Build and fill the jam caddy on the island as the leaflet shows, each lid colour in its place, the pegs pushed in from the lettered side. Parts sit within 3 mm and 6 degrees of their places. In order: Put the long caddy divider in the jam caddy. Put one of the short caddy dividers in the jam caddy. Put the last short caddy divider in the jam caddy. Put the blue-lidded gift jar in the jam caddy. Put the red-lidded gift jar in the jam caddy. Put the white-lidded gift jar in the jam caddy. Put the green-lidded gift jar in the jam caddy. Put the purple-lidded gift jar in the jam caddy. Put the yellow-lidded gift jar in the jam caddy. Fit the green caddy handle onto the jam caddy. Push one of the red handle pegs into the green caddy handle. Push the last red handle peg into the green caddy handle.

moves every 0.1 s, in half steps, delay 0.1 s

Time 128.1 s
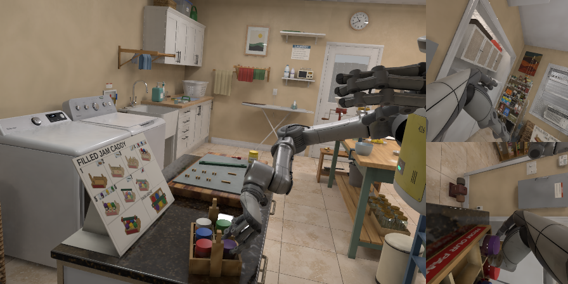C513 R523619445435572475536500407026t514522634i517578635m507548568r489546561e587564555 L556509367425534556566540564104t509510633i525388635m506387635r489387631e633578319

Rt502544483
Rt502544483
R502498502t500523495i502474493
R502500502t500501500i500499500
Rt500499500i500501500
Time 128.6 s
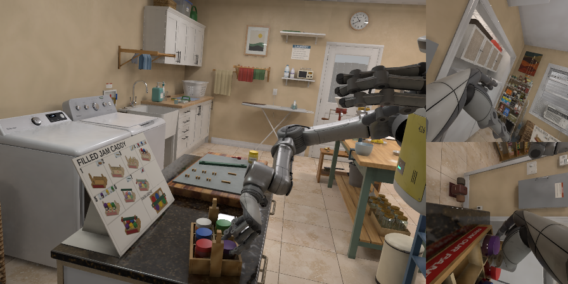C513 R523619445435572475536500407027t514520634i517578635m507548568r489546561e587564555 L556509367425534556566540564104t509510633i525388635m506387635r489387631e633578319

Ri501501500
Ri500501500
Rt500500499i500501500
Rt499497499i500505500m500500501r500500501
Rt499492500i500510500m500499506r500498505
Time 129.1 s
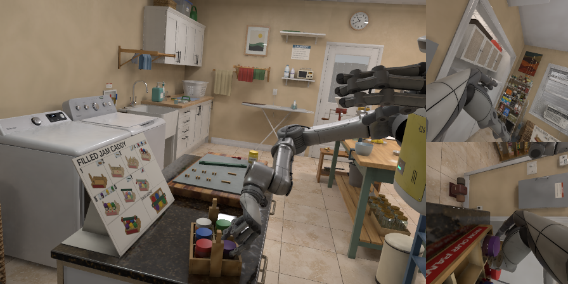C513 R523620445435572475536500407031t513518633i517582635m507548568r489546561e587564555 L556509367425534556566540564104t509510633i525388635m506387635r489387631e633578319

R504498502t499492500r500497507
Rt499496501i499505500m500500507r500498507
Ri499500500m500500506r500499506
R502490502t500502501m500500506
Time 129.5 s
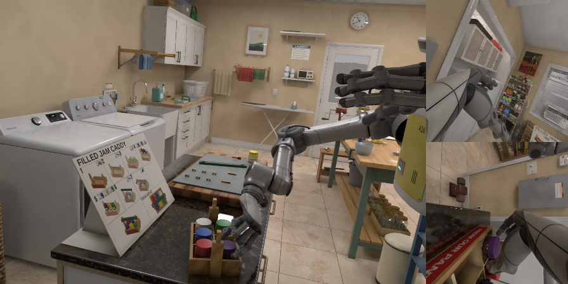C513 R523620445435572475536500407042t512511634i516590636m507547576r489543569e587564555 L556509367425534556566540564104t509510633i525388635m506387635r489387631e633578319

R502474502
R502450502t500501500
R504426504
R507408515502504500500
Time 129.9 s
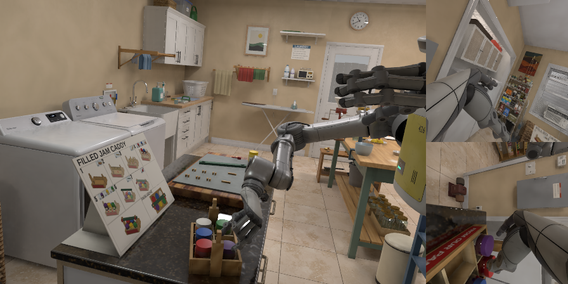C513 R523608445435571475536500407040t512513634i516589636m507547580r489543571e585559557 L556509367425534556566540564104t509510633i525388635m506387635r489387631e633578319

R513404539502508500500
R517420565500514500500
R521448591498520500500
R525474606500522500500
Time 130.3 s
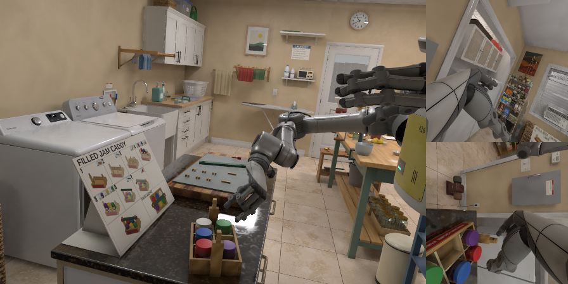C513 R525595457433571482527501404040t512512634i516589636m507547580r489543571e590552569 L556509367425534556566540564104t509510633i525388635m506387635r489387631e633578319

R527492614500524500500
R527500614500524500500
R527502614500526500500
R525502612500526500500
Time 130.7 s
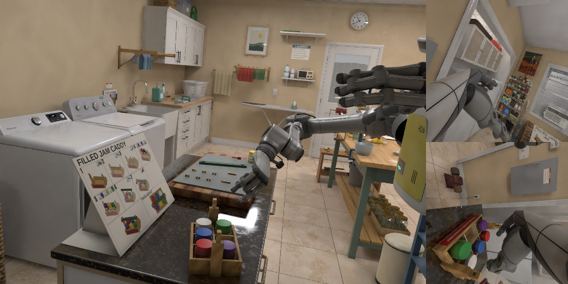C513 R530594481430571493510500401040t512512634i516589636m507547580r489543571e603556585 L556509367425534556566540564104t509510633i525388635m506387635r489387631e633579319

R525504614500526500500
R525504614500524500500
R527504614502524500500
R527502612502526500500
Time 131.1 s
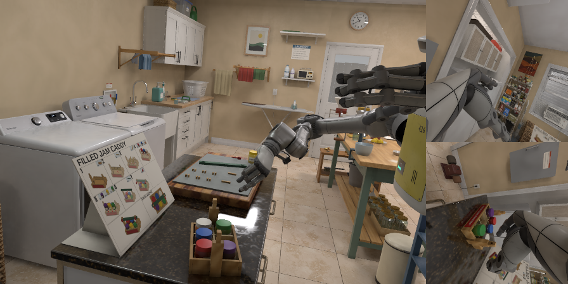C513 R535594504430571505493500400040t512512634i516589636m507547580r489543571e620557599 L556509367425534556566540564104t509510633i525388635m506387635r489387631e633579319

R525502612500526500500
R525502614500524502500
R525500614500524502500
R525500614502526500500
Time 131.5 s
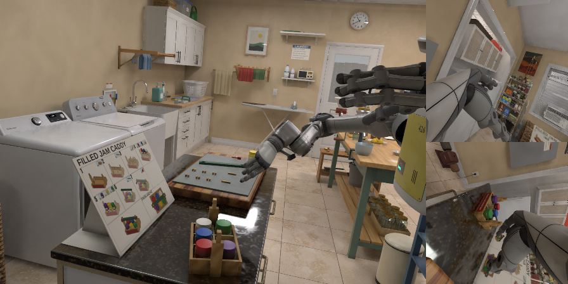C513 R540595528432571517476500403040t512512634i516589636m507547580r489543571e638554608 L556509367425534556566540564104t509510633i525388635m506387635r489387631e633579319

R525502612502526500500
R525502612500526500500
R525502612500526500500
R523500612500524500500
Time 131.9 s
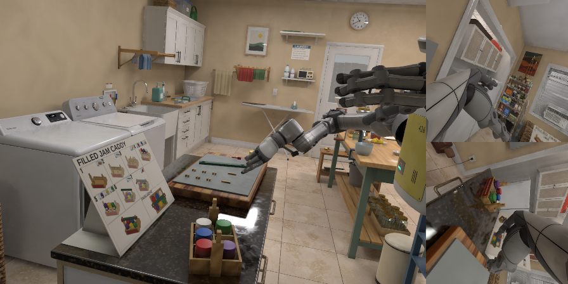C513 R545595551436571529458500409040t512512634i516589636m507547580r489543571e654549614 L556509367425534556566540564104t509510633i525388635m506387635r489387631e633579319

R523502612502524502500
R523502612502526502500
R525502612502526500500
R525500612500526500500
